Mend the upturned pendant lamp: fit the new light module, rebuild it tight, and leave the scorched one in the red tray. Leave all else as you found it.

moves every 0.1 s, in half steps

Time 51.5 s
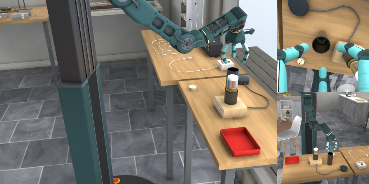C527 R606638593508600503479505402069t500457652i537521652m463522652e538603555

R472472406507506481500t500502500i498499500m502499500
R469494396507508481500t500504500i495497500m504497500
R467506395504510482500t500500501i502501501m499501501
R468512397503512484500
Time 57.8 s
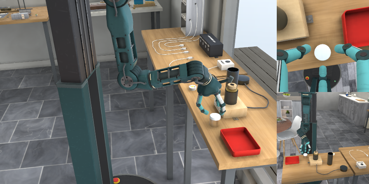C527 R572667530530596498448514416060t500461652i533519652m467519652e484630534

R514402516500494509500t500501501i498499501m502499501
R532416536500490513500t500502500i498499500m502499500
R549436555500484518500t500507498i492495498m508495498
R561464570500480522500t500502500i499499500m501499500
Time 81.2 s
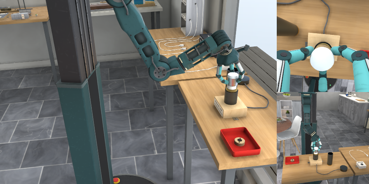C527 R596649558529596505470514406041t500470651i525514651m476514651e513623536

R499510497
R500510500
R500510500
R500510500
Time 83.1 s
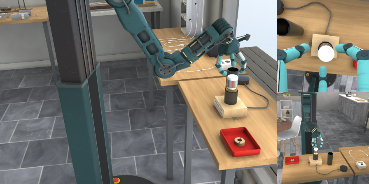C527 R596637561528596506472514405065t500458652i535520652m466520652e519620537

R526474579498488508500m494503500
R529492595497488514500t500499500
R530500597496490518500
R530504597495492520500
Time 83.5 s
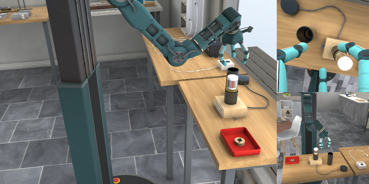C527 R603634582516599505479509403075t500454653i539523653m460523652e531611546

R530510593495496520500
R525532577496498518500
R519554556495500515500
R510558529494502513500
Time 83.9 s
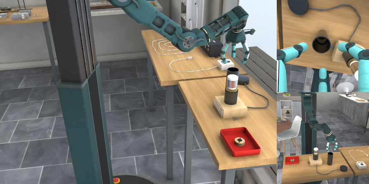C527 R607641596503600501480502402075t500454653i539523653m460523652e540600556

R504546511496504507500
R500528500498504504500
R501512498
hold
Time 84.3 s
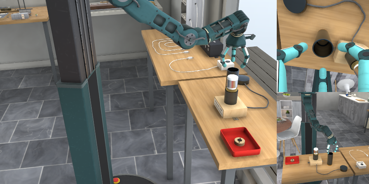C527 R607646597500600500478499403075t500454653i539523653m460523652e542598558

hold
R502522501t500503500i497498500m502499501
R502544501i496498499m503498500
R502562501t500508499i490494498m510494499
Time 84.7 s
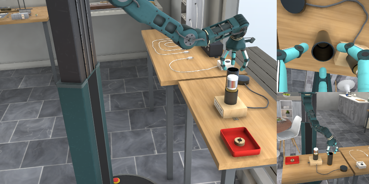C527 R607651597500600500478499403070t500456653i537521652m462522653e542598558

R503568499t500504500i497498500m503498500
R502568501t500504499i496498499m504498499
R502562501t500501500i502501500m499500500
R502552501i502501500
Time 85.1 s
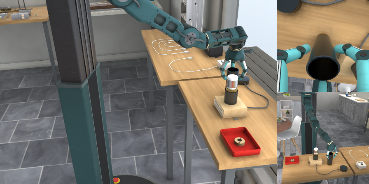C527 R608665597499600499478499403061t500461652i533519652m466519652e543597558

R500542500t500499501i502501501
R500526500
hold
hold
Rt500504500i498499500m502499501
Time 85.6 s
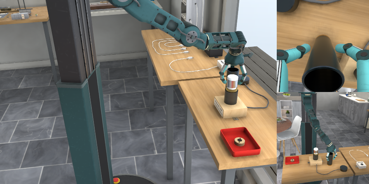C527 R608669597500600500478500403063t500460653i535520653m466520652e544595558

Rt500506500i496497500m503498501
Rt500506499m504498500
Rt500502500i499499500m501499500
Rt500507498i493496498m507496498
Rt500512496i485491495m515492495
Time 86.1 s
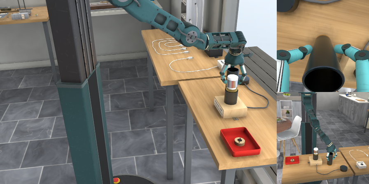C527 R608669597500600500478500403053t500466652i531518652m470517652e543595558

Rt500516494i480489492m519489492
hold
Rt500515495m518490493
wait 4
R504500502
hold
hold
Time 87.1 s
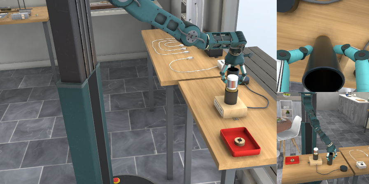C527 R608669597500600500478500403052t500466652i530517652m470517652e544595558

hold
hold
R503494499e498492499
R503478499e498478499
R502460501e496468498
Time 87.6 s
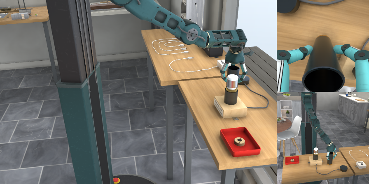C527 R608665597500600500477500403052t500466652i530517652m470517652e544593558

R500448500e495468497
R498454499e495466497
R500460500e498460499
R500462500e500458500
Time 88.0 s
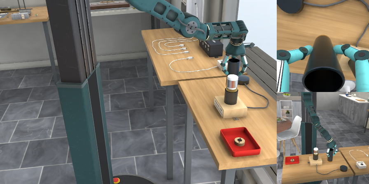C527 R608655597500600500478500403052t500466652i530517652m470517652e543585558

R502460501e500458500
R502462501e500458500
R502464501e500460500
R500470500e502460501
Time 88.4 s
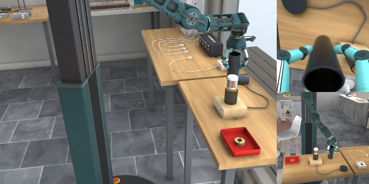C527 R608647597500600500478500403052t500466652i530517652m470517652e543577558

R500484500e502464501
hold
hold
hold
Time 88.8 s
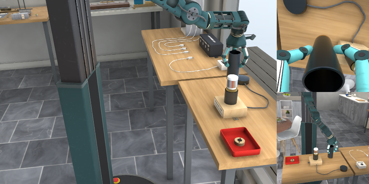C527 R608646597500600500478500403052t500466652i530517652m470517652e544572558

hold
R502476501
R502450501500498500500
R501424498501490498500
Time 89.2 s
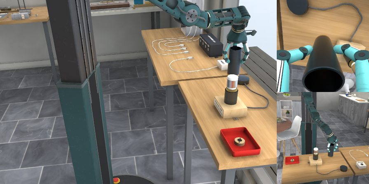C527 R608639597500600500479500402052t500466652i530517652m470517652e543574558

R495412491500484500500
R493408474500484500500
R487416454499488502500
R482440429499492502500
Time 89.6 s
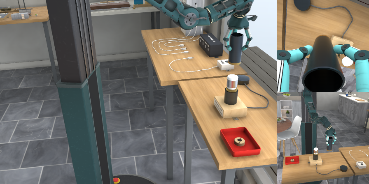C527 R606621590501600500489500401052t500466652i530517652m470517652e542576555

R475466410501494503500
R472488402
R471502401
R473508404
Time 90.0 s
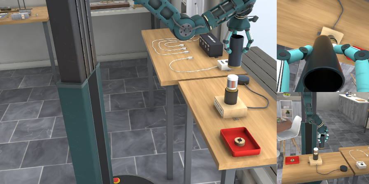C527 R600618570500600501491501400052t500466652i530517652m470517652e537583545

R476510413
R483518438498498499500
R490524466
R495518487499498502500
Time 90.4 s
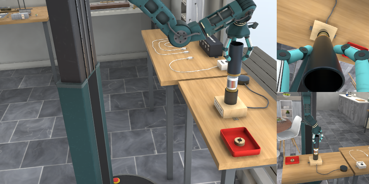C527 R597622559501600500492500400052t500466652i530517652m470517652e533588538

R499508497499498502500
hold
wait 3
R498500499
hold
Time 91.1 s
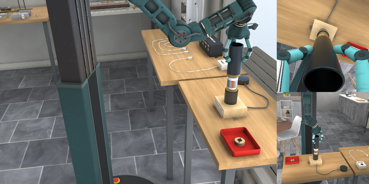C527 R596622559500600500493500400052t500466652i530517652m470517652e533588538

R498502499
hold
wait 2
R500514500500498500500
R501526498500494500500
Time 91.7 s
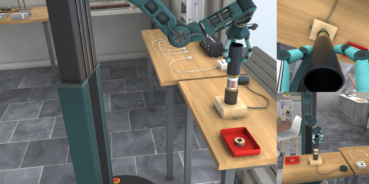C527 R596623559500600500493500400052t500466652i530517652m470517652e533588538

R498532499500482500500
R500532500500470500500
R500532500500464500500
R500532500500462500500
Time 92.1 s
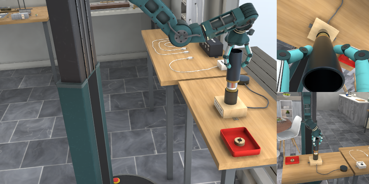C527 R596629559500600500508500400052t500466652i530517652m470517652e534587538

R500532500500462500500
R500530500500464500500
R500528500500466500500
R500524500500472500500
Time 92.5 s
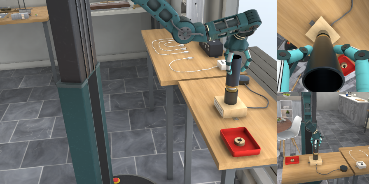C527 R596636559500600500537500407052t500466652i530517652m470517652e537584538

R500522500500482500500
R500520500
R500512500
hold
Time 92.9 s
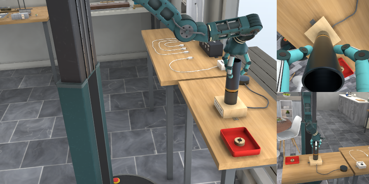C527 R596640558500600500545500411052t500466652i530517652m470517652e538583539

hold
R500502500500546500500t500511497i485491495m515492495
R500502500500592500500t500509497i487492495m512494496
R500502500501614498500t500508498i489493497m511495497
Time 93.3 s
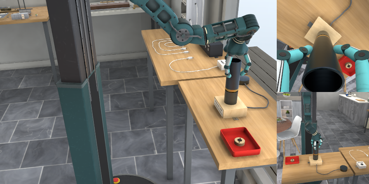C527 R596640558500600500515500401052t500466652i530517652m470517652e533588538

R500502500501616498500t500507498i491494497m509495497
R500502500501614498500i492494497m508496497
R500502500500614500500t500506499m507496498
R500502500500616500500i493495498
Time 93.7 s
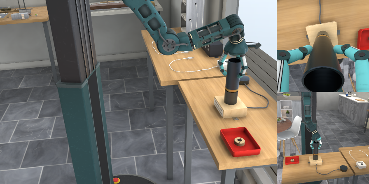C527 R596640558500600500437500422053t500465652i530518652m470517652e521596539

R500504500501608498500t500505499i495496498m505497499
R499502502501568498500t500502499i498499499m502499499
R499502502500518500500t500499500i501500500m500500499
R500502500499458502500t500499500m499501500
